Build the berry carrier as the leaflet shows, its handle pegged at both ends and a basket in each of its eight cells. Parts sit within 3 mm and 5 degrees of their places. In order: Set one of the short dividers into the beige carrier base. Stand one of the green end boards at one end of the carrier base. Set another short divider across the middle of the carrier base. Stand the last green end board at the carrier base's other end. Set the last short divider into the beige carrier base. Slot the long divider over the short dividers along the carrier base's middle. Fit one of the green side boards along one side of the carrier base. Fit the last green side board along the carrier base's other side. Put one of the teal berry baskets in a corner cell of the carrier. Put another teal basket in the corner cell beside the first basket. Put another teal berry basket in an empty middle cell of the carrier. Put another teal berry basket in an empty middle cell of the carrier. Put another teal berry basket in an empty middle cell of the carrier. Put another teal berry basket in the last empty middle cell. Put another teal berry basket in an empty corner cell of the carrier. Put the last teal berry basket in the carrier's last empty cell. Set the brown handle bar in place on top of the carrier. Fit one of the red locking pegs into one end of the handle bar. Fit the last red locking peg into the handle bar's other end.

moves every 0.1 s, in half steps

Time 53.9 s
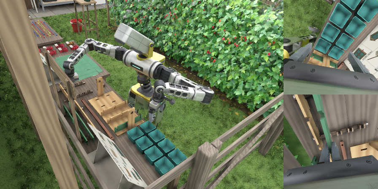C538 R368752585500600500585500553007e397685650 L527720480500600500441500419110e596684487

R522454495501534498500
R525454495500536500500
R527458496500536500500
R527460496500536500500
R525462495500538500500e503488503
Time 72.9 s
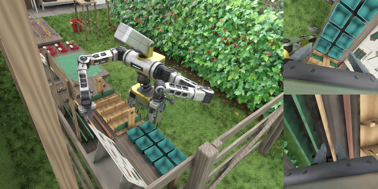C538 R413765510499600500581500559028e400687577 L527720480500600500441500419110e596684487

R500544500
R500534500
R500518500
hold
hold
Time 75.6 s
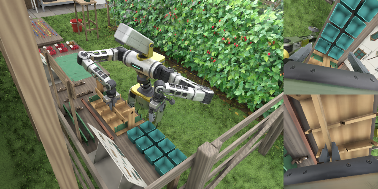C538 R452758533500600500580500559008e400678577 L527720479500600500441500419110e596684487

R500500500
hold
hold
hold
R509500508502498501500
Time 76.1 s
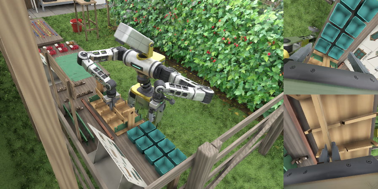C538 R452758533500600500580500559008e400679577 L527720480500600500441500419110e596683487

R523502516
R534502525
R538502529
R531512522
R519526515
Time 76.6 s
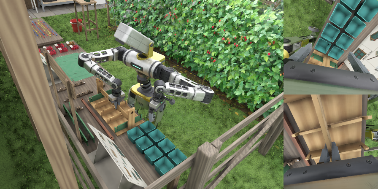C538 R461760539499600500580500560008e402680573 L527720480500600500441500419110e596683487

R508536506
R503542503
R500540500
R500534500
R500530500e504510493
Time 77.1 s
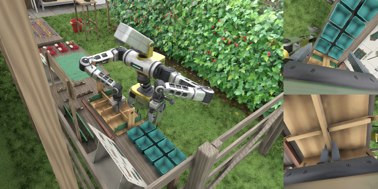C538 R461770540500600501580500560008e404686571 L527720480500600500441500419110e596683487

R499526502e504508495
R498514499
hold
hold
hold
R500504500500500500520
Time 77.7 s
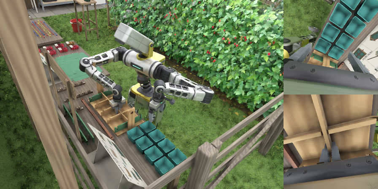C538 R461773540500600501580500560008e404687571 L527720480500600500441500419110e596684487

hold
hold
hold
hold
hold
R500480500
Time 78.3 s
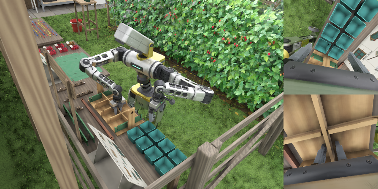C538 R461773540500600501580500560028e404688571 L527720480500600500441500419110e596684487

R500460500
R497444497
R489436494
R466440478
R442448460
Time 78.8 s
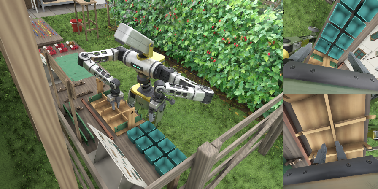C538 R456757536499600500580500560028e402679575 L527720480500600500441500419110e596684487

R424460451
R418472446
R415482443500502500500
R413486442
R412492444
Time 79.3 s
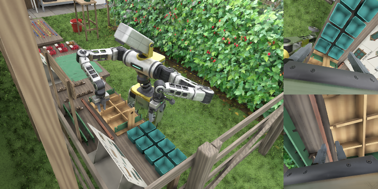C538 R433751521500600501581500559028e398677581 L527720480500600500441500419110e596684487

R412496444e504504493
R413502442e506508489
R416508442497500500500e511516478
R419520447
R428528452499502502500
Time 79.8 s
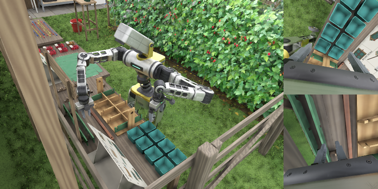C538 R409753506501600500581499559028e400681577 L527720480500600500441500419110e596684487

R451532468
R475532483
R491520492
hold
hold
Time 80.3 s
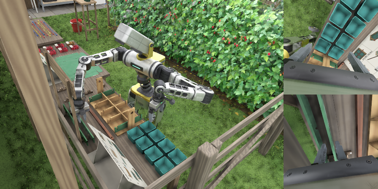C538 R404759503500600500581500558028e403686573 L527720480500600500441500419110e596684487

hold
R502516501
R500534503
R502546501
R502550501500498500500
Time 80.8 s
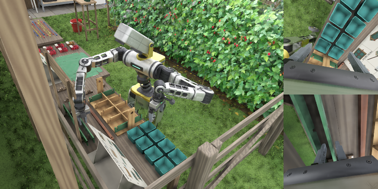C538 R404766503500600500581500559028e403689572 L527720480500600500441500419110e596684487

R500546500
R500536500
R500518500
hold
hold
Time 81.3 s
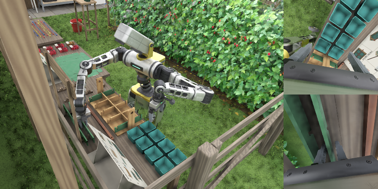C538 R404773503500600500581500559028e404693571 L527720480500600500441500419110e596684487

R500500500500500500472
hold
hold
R500500500
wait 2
R500482500
